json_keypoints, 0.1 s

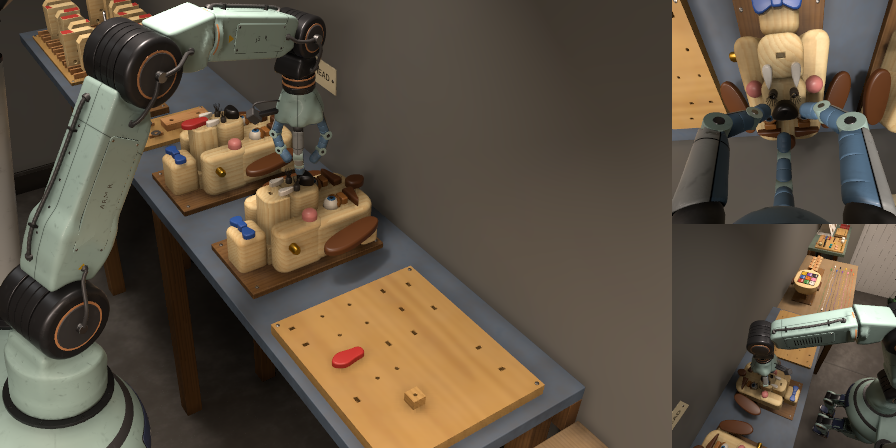R 458 221 187, 1 -1 -100, 45 89 0, 38, tips 0 -26 147, 25 14 147, -23 13 147. Base. Camera -16 -933 957, 35 73 -59, 91 -42 2
{"arm": {"points": [456.8, 221.4, 307.3, 445.2, 194.7, 187.3, 471.3, 246.8, 187.3], "thumb": [0.0, -25.8, 146.9], "index": [25.4, 14.4, 146.6], "middle": [-22.9, 13.2, 146.7]}, "base": [0.0, 0.0, 0.000]}

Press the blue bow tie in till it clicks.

{"arm": {"points": [435.2, 217.2, 316.1, 422.1, 196.9, 196.0, 449.9, 237.5, 196.2], "thumb": [0.0, -19.9, 146.9], "index": [21.4, 12.4, 146.6], "middle": [-18.5, 10.2, 146.7]}, "base": [0.1, 0.0, 0.000]}
